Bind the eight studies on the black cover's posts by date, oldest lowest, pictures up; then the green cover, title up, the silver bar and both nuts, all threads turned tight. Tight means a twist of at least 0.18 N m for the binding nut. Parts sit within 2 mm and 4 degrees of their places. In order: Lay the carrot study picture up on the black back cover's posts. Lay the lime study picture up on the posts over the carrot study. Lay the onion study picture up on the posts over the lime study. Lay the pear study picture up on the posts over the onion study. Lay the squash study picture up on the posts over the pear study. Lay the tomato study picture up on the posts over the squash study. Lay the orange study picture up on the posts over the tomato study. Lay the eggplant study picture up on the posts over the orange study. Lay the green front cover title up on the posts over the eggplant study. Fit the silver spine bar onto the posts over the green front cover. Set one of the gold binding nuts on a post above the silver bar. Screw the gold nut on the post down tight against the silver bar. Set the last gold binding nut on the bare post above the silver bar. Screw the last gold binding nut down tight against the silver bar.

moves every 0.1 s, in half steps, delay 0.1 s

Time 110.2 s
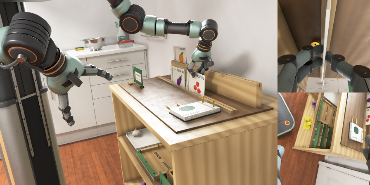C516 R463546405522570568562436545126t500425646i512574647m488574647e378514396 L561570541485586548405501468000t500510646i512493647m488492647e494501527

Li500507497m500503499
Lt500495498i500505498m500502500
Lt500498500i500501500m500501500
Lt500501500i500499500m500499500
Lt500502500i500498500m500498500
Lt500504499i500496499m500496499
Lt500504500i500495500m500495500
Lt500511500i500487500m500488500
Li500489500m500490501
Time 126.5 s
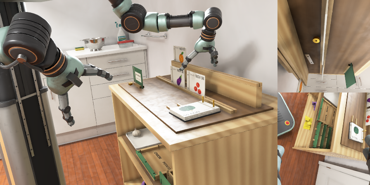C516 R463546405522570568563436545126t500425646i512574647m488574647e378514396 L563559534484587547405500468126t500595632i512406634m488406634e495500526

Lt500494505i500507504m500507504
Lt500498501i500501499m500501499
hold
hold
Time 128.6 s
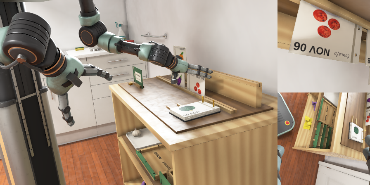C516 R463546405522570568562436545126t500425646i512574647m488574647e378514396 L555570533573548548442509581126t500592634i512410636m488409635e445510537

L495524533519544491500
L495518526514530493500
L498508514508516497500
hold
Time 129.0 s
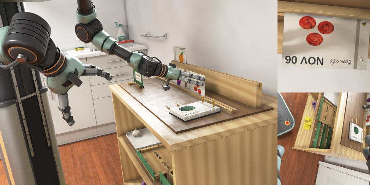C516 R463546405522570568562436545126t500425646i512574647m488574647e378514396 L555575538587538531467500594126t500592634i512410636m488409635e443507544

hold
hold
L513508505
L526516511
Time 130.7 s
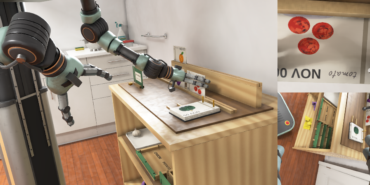C516 R463546405522570568562436545126t500425646i512574647m488574647e378514396 L562577541587538530468500595126t500591636i512413639m488411638e450508543

L498498499i500506503
L493498497
L491498496
hold
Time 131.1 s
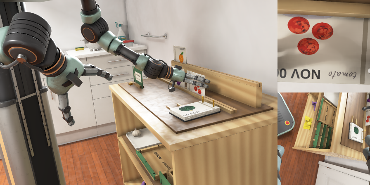C516 R463546405522570568562436545126t500425646i512574647m488574647e378514396 L562578541587538530468499595126t500589636i512414638m488412637e449508543

hold
hold
L498480499
L496462498
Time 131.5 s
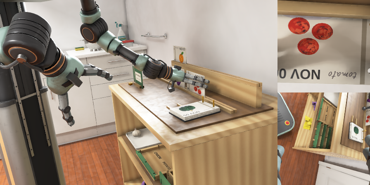C516 R463546405522570568563436545126t500425646i512574647m488574647e378514396 L561576541587538530467500595126t500589637i512413638m488412637e449507544

L494452500
L488452497499502502500
L469452487502508510500
L452458475509516521500t500491505m500509505
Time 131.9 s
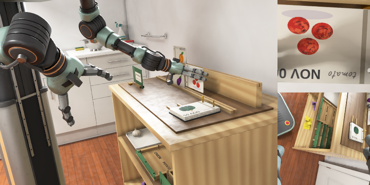C516 R463546405522570568563436545126t500425646i512574647m488574647e378514396 L558567539587541528470498595126t500589637i512413638m488412637e445502552

L455472464515526537500
L469488454518534549500
L480498444520540556500
L484504439519542558500
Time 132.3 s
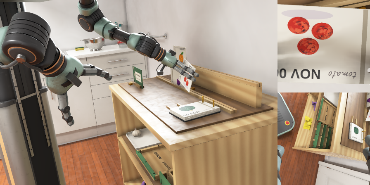C516 R463546405522570568562436545126t500425646i512574647m488574647e378514396 L550564530574565516496480598126t500589637i512413638m488412637e447494561

L490508437520542556500
L490512431522544557500
L493516423522544555500
L496518416525544554500
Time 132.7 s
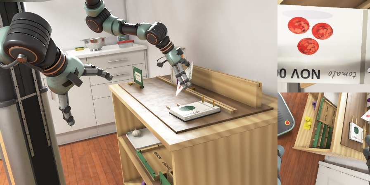C516 R463546405522570568563436545126t500425646i512574647m488574647e378514396 L548568516546588509535472589126t500589637i512413638m488412637e456501553

L498520412525544554500
L501522411523544553500
L503524410524544551500
L502526412526542552500
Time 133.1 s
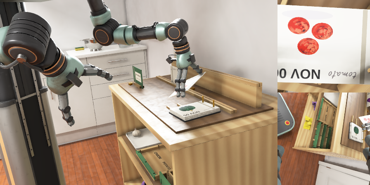C516 R463546405522570568563436545126t500425646i512574647m488574647e378514396 L548573497514598516570479568126t500589637i512413638m488412637e468513523

L500528422525542549500
L500530437522538542500
L501534452516532533500
L499534471512522523500
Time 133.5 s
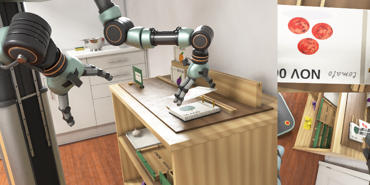C516 R463546405522570568563436545126t500425646i512574647m488574647e378514396 L548580483489595531590496543126t500589637i512413638m488412637e483509497

L497524488506512511500
L497510497
L497500503500500500500
hold
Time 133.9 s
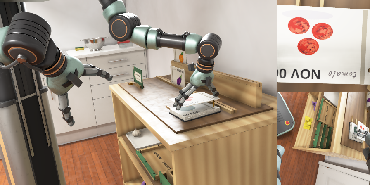C516 R463546405522570568562436545126t500425646i512574647m488574647e378514396 L548583481486593534593500538126t500589637i512413638m488412637e486507493

L499498502t500492504i500506503m500510505
hold
L500500500
L499504502498500499500
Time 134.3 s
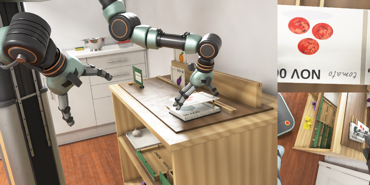C516 R463546405522570568563436545126t500425646i512574647m488574647e378514396 L548583481486593534592500538126t500589636i512414638m488412638e487507493

L499506502497500497500
L497508501
L497508501
L498508499
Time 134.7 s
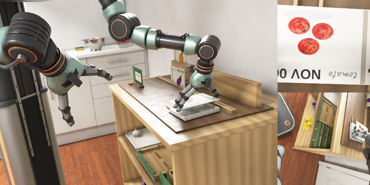C516 R463546405522570568562436545126t500425646i512574647m488574647e378514396 L548586482487593533592499538126t500589636i512414639m488412638e486507494

L500508500
L498508499
L497508501
L497508501
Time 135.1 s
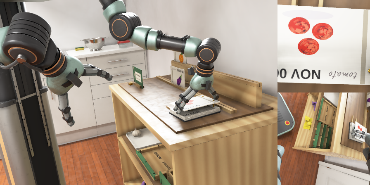C516 R463546405522570568563436545126t500425646i512574647m488574647e378514396 L548588481487593533592499538126t500589636i512414639m488413638e487507493

L499508502
L500508500
L497506501
L497504501
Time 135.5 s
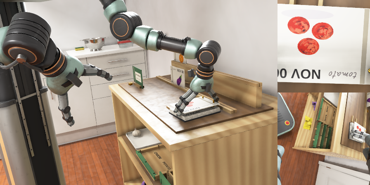C516 R463546405522570568562436545126t500425646i512574647m488574647e378514396 L548590481487593533592499538126t500589636i512414639m488412638e488506492

hold
hold
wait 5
Lt500494503i500503502m500506503
Lt500499501i500501501m500501501
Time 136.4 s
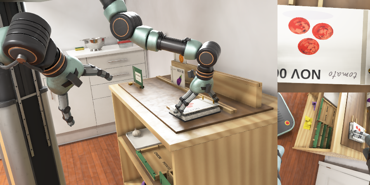C516 R463546405522570568562436545126t500425646i512574647m488574647e378514396 L548590481487593533592499538126t500590636i512414639m488412638e488506493

Lt500501499i500499499m500499499
Lt500502498i500498498m500498498
L499498502t500502498i500497497m500498498
hold
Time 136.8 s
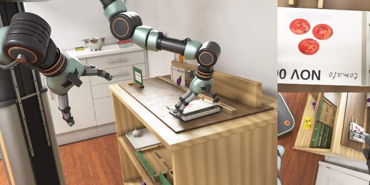C516 R463546405522570568562436545126t500425646i512574647m488574647e378514396 L548590481487593533592499538126t500592634i512412637m488410636e488506493

L499492502i500497498m500498499
L498474499i500497498m500498499
L498460499t500501500
L499456497499498502500
